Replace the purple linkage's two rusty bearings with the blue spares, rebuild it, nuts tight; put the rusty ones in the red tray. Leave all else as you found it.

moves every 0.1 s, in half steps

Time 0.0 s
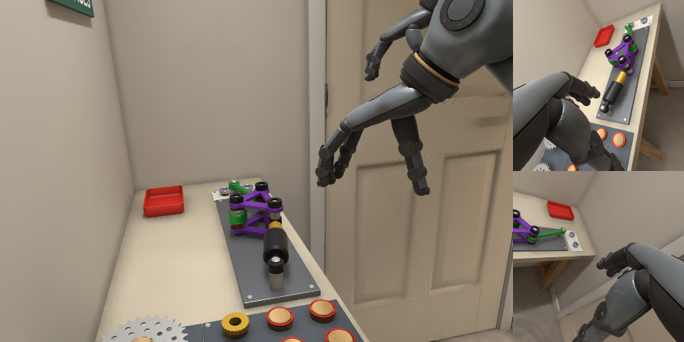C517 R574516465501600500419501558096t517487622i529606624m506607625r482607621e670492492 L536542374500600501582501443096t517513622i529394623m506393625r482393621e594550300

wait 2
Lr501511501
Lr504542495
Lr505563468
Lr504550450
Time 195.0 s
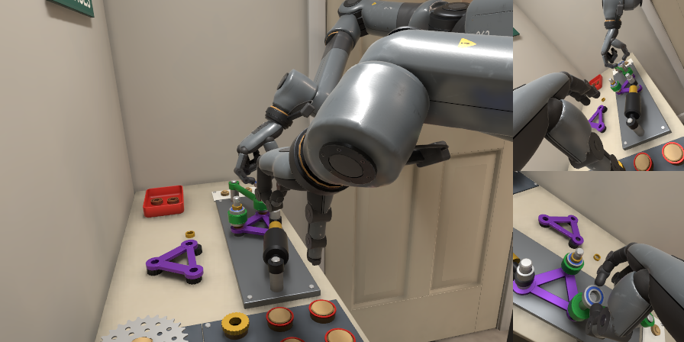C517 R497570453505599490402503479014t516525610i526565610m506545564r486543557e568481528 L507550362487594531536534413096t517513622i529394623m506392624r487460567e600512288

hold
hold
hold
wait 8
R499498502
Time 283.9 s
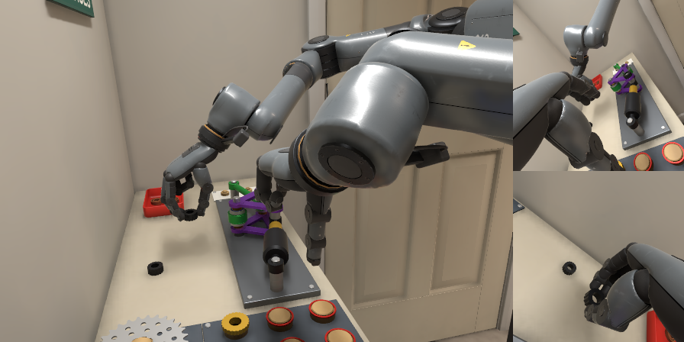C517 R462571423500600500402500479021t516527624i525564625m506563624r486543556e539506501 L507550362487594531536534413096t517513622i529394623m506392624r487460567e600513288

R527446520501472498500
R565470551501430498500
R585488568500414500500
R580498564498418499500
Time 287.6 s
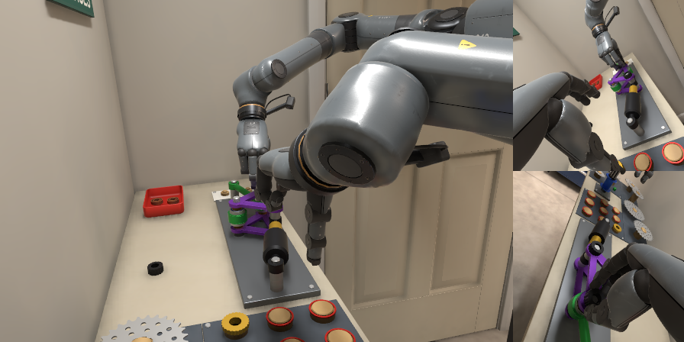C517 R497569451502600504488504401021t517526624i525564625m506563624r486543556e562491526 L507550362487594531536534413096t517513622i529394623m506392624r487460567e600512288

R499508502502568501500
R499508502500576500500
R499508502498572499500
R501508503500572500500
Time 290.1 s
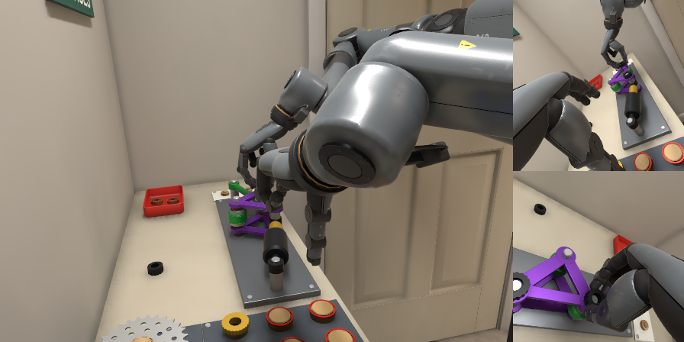C517 R497569451503600498401504513021t517526624i525564625m506563624r486543556e564502528 L507550362487594531536534413096t517513622i529394623m506392624r487460567e600513288

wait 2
Rt501509498i500496499m500497499
Rt501500500i500499500m500499500
Rt500499500i500501500m500501500
Rt500499500i500502500m500502500
R500502500t500498500i500502500m500503500
Rt500498500i500503500m500503500
Rt500492500i501509500m500510500r500499504
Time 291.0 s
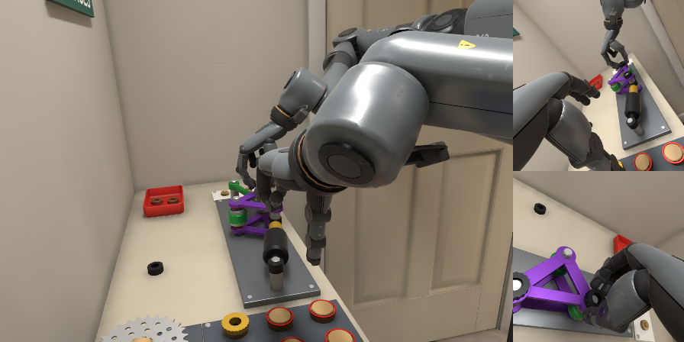C517 R497569452504600498401504513029t517522624i525567625m506567625r486542556e564502528 L507550362487594531536534413096t517513622i529394623m506392624r487460567e600512288

Rt500494500i501509500m500510500r500498506
Rr500498508
Rt500499500
Ri500501500r500500504
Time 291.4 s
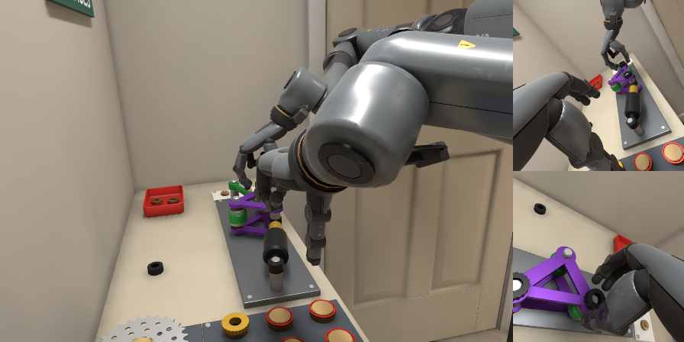C517 R497569452504600498401504513042t516517624i526575625m506576625r487540565e564502528 L507550362487594531536534413096t517513622i529394623m506392624r487460567e600512288

hold
R500502500t500501500
R500504500501500503500r500500501
R496504501503500505500
R484502503503500505500
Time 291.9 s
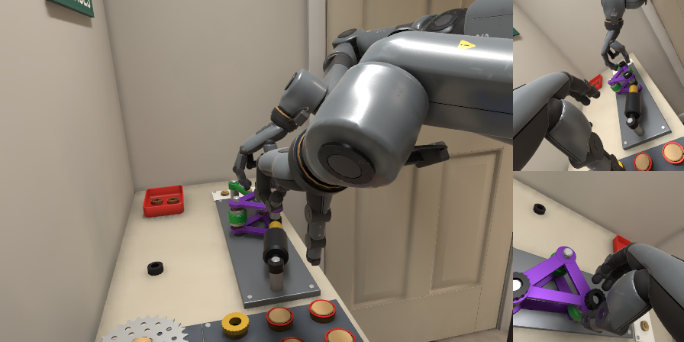C517 R497570451502600499401502513042t517518624i526576625m506576625r487540567e564502528 L507550362487594531536534413096t517513622i529394623m506392624r487460567e600512288

R476500496
R473498480
R469498479
R463500492t502508499
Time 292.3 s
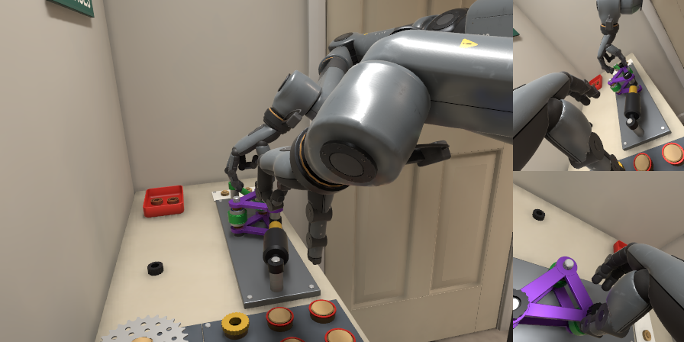C517 R492570449501600499401501513049t516510624i526576625m506576625r487540567e560505525 L507550362487594531536534413096t517513622i529394623m506392624r487460567e600512288

R465500511501500503500t501510499
R475500532t499512499
R492500544t497509499
R510502546
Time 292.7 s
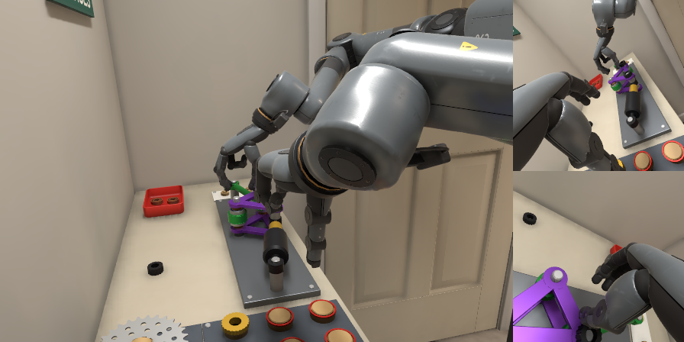C517 R486569452500600500401500514035t522524623i526576625m506576625r487540567e560504525 L507550361487594531536534413096t517513622i529394623m506392624r487460567e600512288

R528504535t493499500
R537504515t494493501 L501498503
R535502490t496490501
R523502470t499489501 L501500496
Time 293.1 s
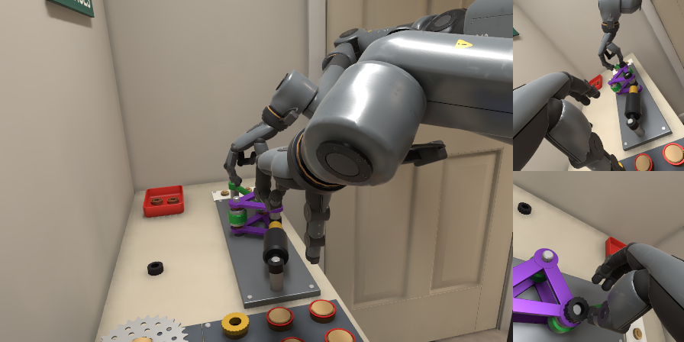C517 R492570457500600500401500514035t513525623i526576625m506576625r487540567e566502529 L507550362487594531536534413096t517513622i529394623m506392624r487460567e599513288

R507502460t501490501e476514484
R492500455t505493501e466514476
R476500465t509499501 L499502496
R465498484t510506501
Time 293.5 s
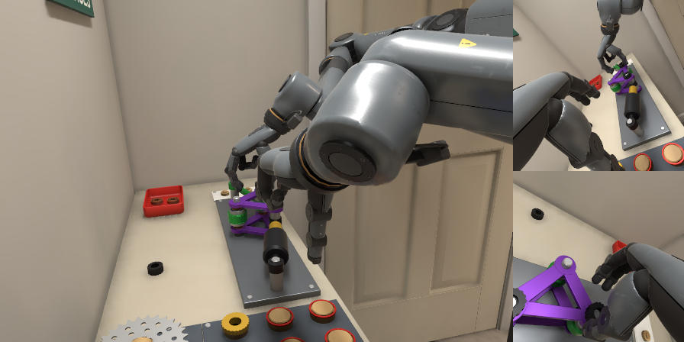C517 R492570449500600500401500513053t513506623i526576625m506576625r487540567e560505525 L507550362487594531536534413096t517513622i529394623m506392624r487460567e600513288

R466498508t507511500
R475500530t503513500 L499500504
R492500544t500511499 L500498506
R510502546t496508499
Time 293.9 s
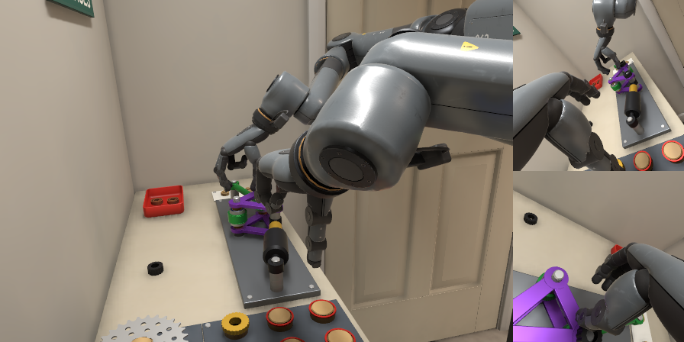C517 R486570452500600500401500513039t525521623i526576625m506576625r487540567e560504525 L507550361487594531536534413096t517513622i529394623m506392624r487460567e600513288

R526502536t494501500 L501498504
R539504517501500498500t492494501
R538506494t492489502
R529506470t494485502
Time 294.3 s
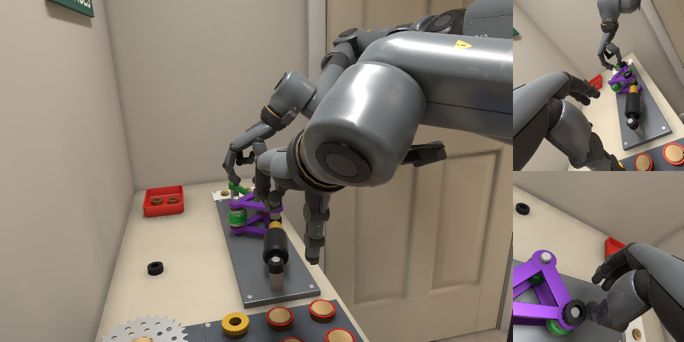C517 R491569457500600500401500514030t515530622i526576625m506576625r487540567e565502528 L507550362487594531536534413096t517513622i529394623m506392624r487460567e599513288

R513504456t498483502 L502500494
R494502454t504486502
R477502463t509494501 L500502494
R464500482t509502501
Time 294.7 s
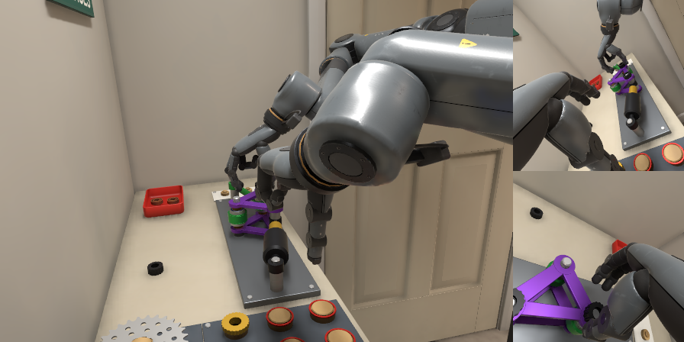C517 R492570449501600500401501514054t512505623i526576625m506576625r487540567e560506525 L507550362487594531536534413096t517513622i529394623m506392624r487460567e600513288

R466500506t507508501e491492495
R477500530t503511500e506484506 L499500504
R492500544t500512500 L500498506
R510500546t496511499 L501498504
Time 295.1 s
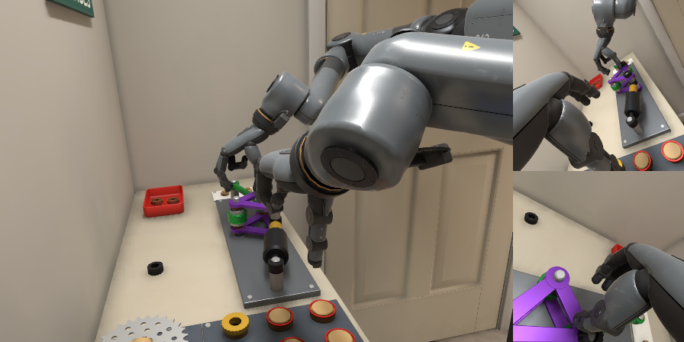C517 R486570451500600499401500514044t527515624i526576625m506576625r487540567e560504525 L507550361487594531536534413096t517513622i529394623m506392624r487460567e600513287

R524502542t493506499 L500498506
R538506525t491497500 L499498508
R540506501t490489501
R530506472t491484502
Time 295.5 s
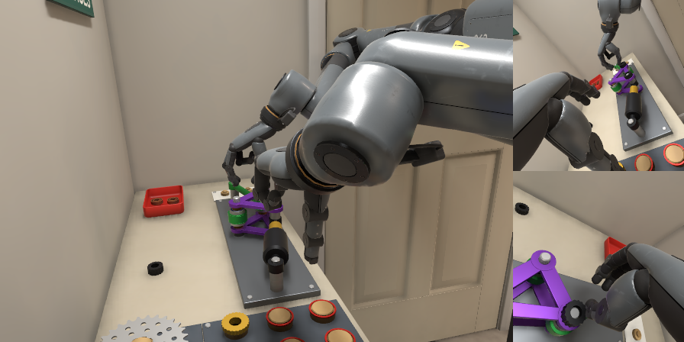C517 R491570457500600500401500515028t517532621i526576625m506576625r487540567e565501528 L507550363487594531536534413096t517513622i529394623m506392624r487460567e599513288

R513506454t494481502 L503500492
R494502449t500484502 L501502490
R478500459t506492502 L501502492
R466500482t510501502
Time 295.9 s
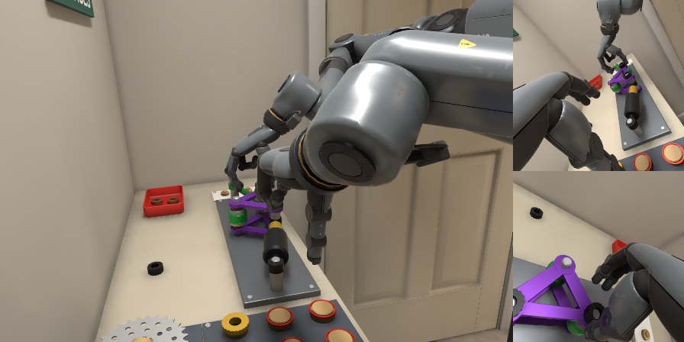C517 R492570449501600500401501514055t509505623i526576625m506576625r487540567e560506525 L507550362487594531536534413096t517513622i529394623m506392624r487460567e600513288

R466500508t509508501
R475500530499500502500t506513501
R490500543t502516500 L498500506
R507502549t497516499
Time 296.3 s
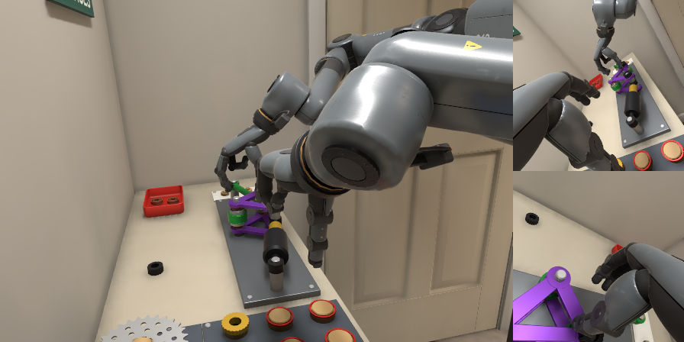C517 R487570451500600499401500513048t527512624i526576625m506576625r487540567e560505525 L507550361487594531536534413096t517513622i529394623m506392624r487460567e600513288

R523504544t490512499 L499498508
R534504530t486503499e529480520
R539506504501498498500t488493501e512488508
R532506479t491485502
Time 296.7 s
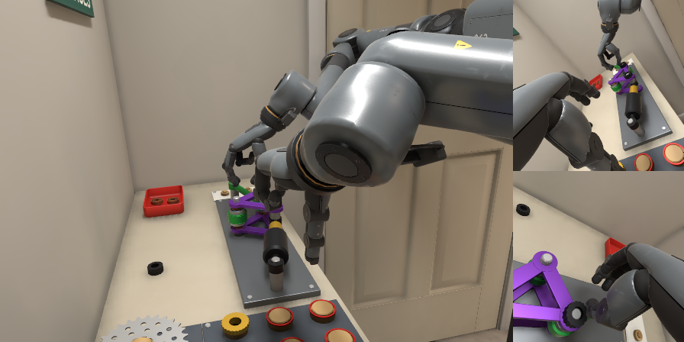C517 R491570457499600500401499515025t517534620i526576625m506576625r487540567e565502528 L507550363487594531536534413096t517513622i529394623m506392624r487460567e599513288

R514506458t495481503
R496504450t499479503 L501502492
R486504453t502478503 L501500490
R480504464t510479503 L503500491
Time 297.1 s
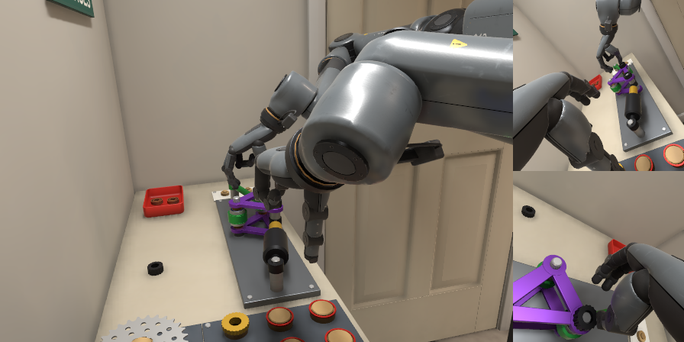C517 R490570453500600501401500515036t499524620i526576625m506576625r487540567e561505525 L507550363487594531536534413096t517513622i529394623m506392624r487460567e599512288

R481504481498498499500t516482503 L503500491
R486504497t521487504
R492502504t524492504
R499504497t525498503
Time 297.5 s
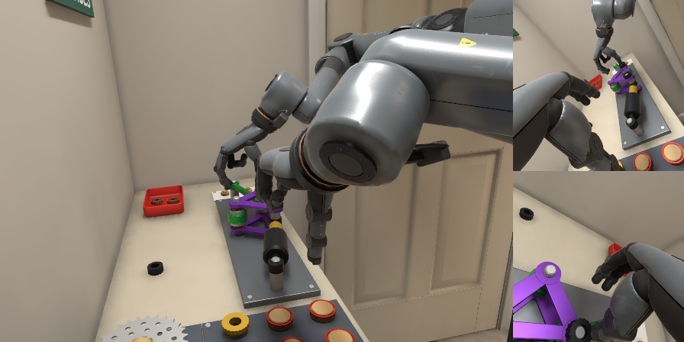C517 R486570454500600501401500512052t503508622i526576625m506576625r487540567e561504525 L507550362487594531536534413096t517513622i529394623m506392624r487460567e600512288

R503504491t525502502 L498502499
R504504487497504501500t524505501
Rt522507501 L497502497
R503506480t521509501
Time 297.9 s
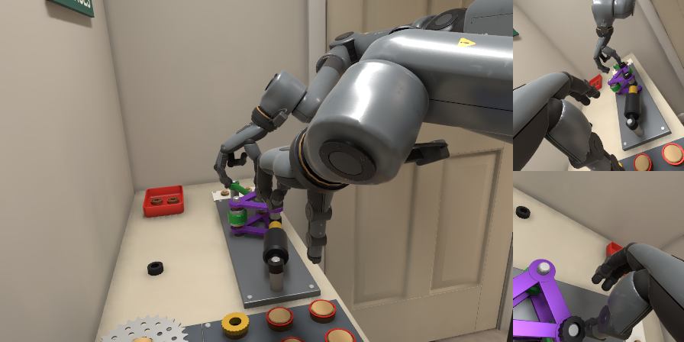C517 R486570456500600501401500512047t512512623i526576625m506576625r487540567e562504526 L507550362487594531536534413096t517513622i529394623m506392624r487460567e600513288

Rt519506500
hold
R500502506t502496500 L503498499
R492500529t498497500 L503498505
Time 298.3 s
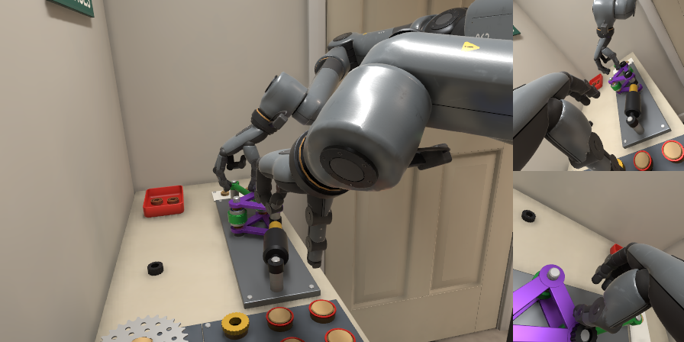C517 R485570453500600500401500512040t530519623i526576625m506576625r487540567e561505525 L507550361487594531536534413096t517513622i529394623m506392624r487460567e600513288

R507502542t495497501
R535502541500502500500t494497501 L499500504
R556502516t493496501
R560498484t494497500
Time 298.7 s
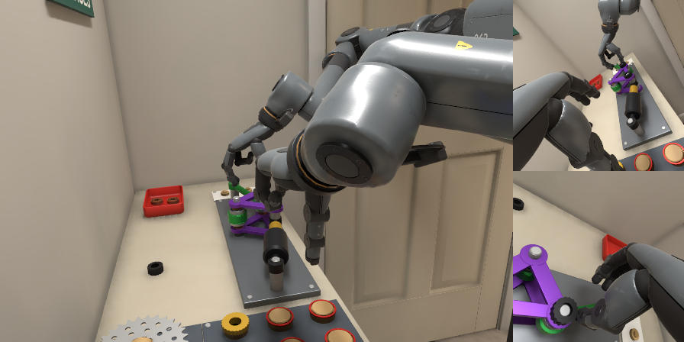C517 R491571461500600500401500514043t524517624i526576625m506576625r487540567e568501530 L507550362487594531536534413096t517513622i529394623m506392624r487460567e600513288

R541498459t494500500e489502494 L501500496
R516500446t495501500e468516481 L499502496
R501500458
hold
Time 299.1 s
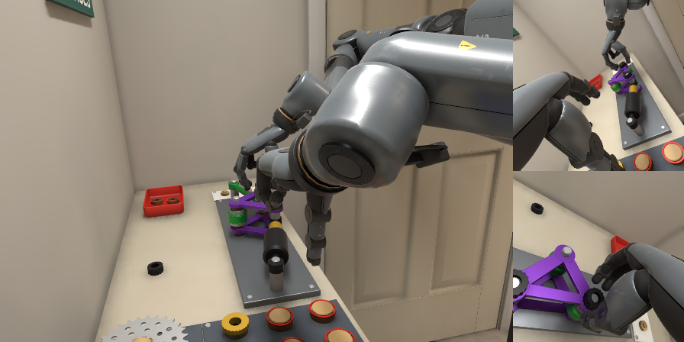C517 R497570451500600500401500514042t518517624i526576625m506576625r487540567e564503528 L507550362487594531536534413096t517513622i529394623m506392624r487460567e600513288

hold
hold
hold
hold
